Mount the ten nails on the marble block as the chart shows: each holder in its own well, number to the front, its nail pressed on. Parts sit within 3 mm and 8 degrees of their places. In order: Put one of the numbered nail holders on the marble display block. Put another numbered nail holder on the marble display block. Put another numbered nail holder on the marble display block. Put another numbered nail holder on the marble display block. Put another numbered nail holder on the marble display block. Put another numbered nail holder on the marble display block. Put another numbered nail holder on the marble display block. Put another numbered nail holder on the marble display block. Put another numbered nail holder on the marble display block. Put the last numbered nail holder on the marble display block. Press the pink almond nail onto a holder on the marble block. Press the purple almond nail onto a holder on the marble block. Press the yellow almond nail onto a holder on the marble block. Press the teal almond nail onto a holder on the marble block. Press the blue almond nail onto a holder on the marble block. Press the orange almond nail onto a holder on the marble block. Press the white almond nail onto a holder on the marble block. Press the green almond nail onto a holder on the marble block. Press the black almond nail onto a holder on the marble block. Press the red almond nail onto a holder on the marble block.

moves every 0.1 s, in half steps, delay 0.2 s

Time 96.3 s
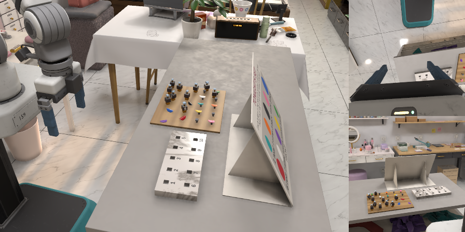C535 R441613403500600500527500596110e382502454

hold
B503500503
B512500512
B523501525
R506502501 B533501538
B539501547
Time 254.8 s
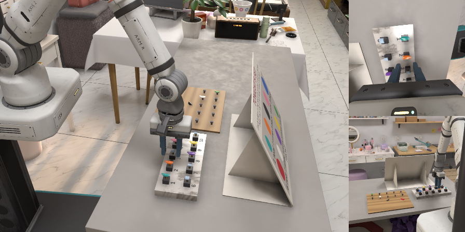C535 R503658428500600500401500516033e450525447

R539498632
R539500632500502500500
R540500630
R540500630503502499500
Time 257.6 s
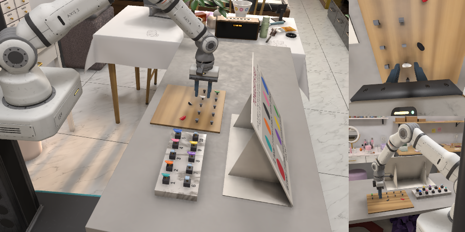C535 R533671527500600500402500520038e468550503

R500500500500500500477
hold
hold
hold
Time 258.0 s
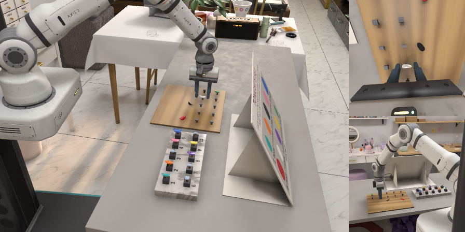C535 R533671527500600500402500520031e468550503

hold
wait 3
R500490500
R500476496
R496448480
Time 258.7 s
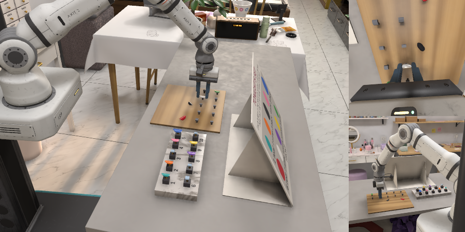C535 R533671527500600500402500520025e468550503

R492428458
R487434419
R480456387
R477480368
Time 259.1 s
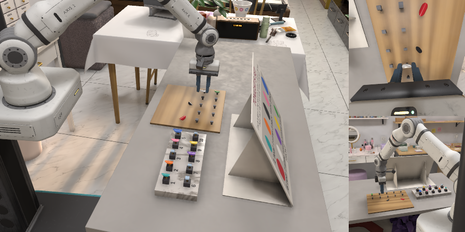C535 R532660522500600500402500520025e465543499

R477492363
R477500363
R479500364497498501500
R479500364
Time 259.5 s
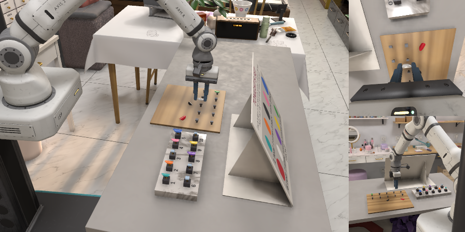C535 R528656495500600501402500520025e461533485

R476500365500498500500
R476500365
R479500364
R479500364497498501500
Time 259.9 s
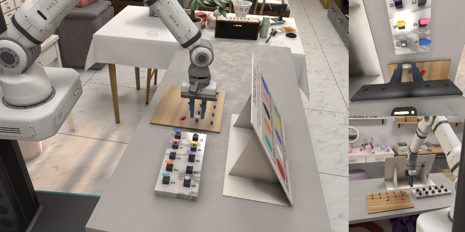C535 R524656470500600500402500519025e460530470

R478500366
R478500370
R479502377
R483504400
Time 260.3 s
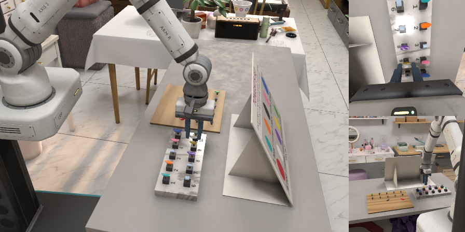C535 R519656439500600500402500517025e457529456

R487508424
R493508456
R497506479
R501504494
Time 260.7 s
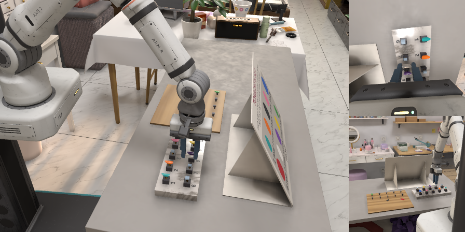C535 R515658420500600500402500517025e456531444

hold
R500502500
hold
hold
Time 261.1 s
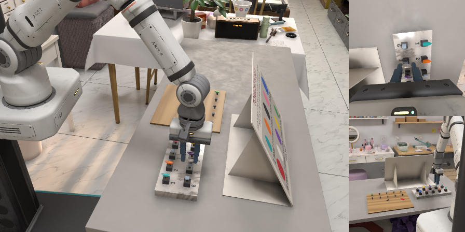C535 R516658418500600500402500517025e456532442

hold
R499508502500498500500
R499516502
R500520500
R500516500
R500516500
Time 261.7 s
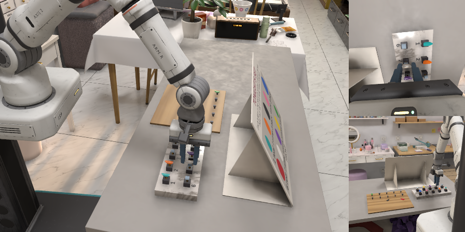C535 R515661418500600500401500517025e457533442

R500516500
R500514500
R498518499
R498522499
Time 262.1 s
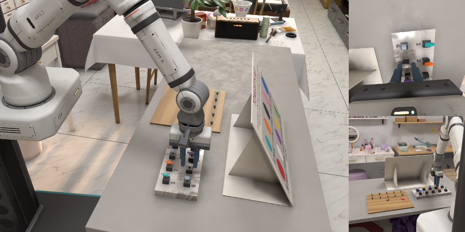C535 R516663418500600500401500517025e458535442

R498526499
hold
hold
hold
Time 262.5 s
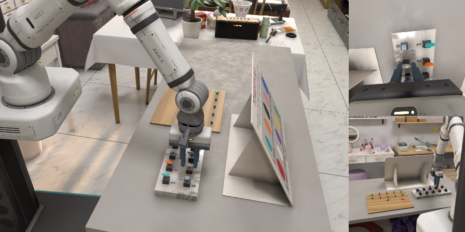C535 R516663418501600500401501517025e458535442

R497512501
R497502501502500501510
R499500502502500501509
hold
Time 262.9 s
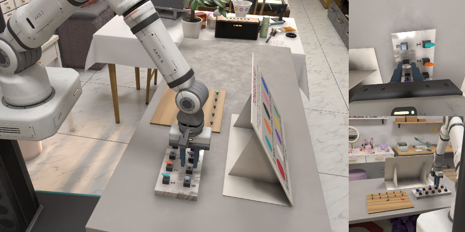C535 R516663418500600500401500517025e458535442

R500500500
hold
hold
R500490500
R501480507
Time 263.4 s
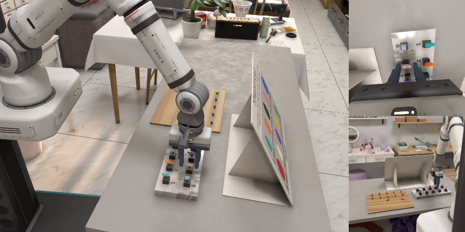C535 R515664418500600500401500517034e458535441

R511466537
R520462572
R530470605
R533486622
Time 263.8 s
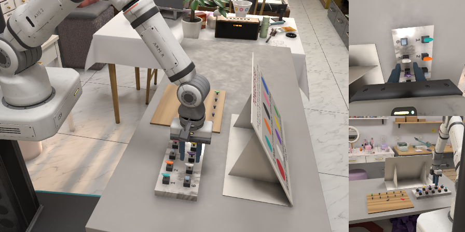C535 R517659423500600500401500517034e457533444

R538496629
R537498631
R537498631500502500500
R536500630
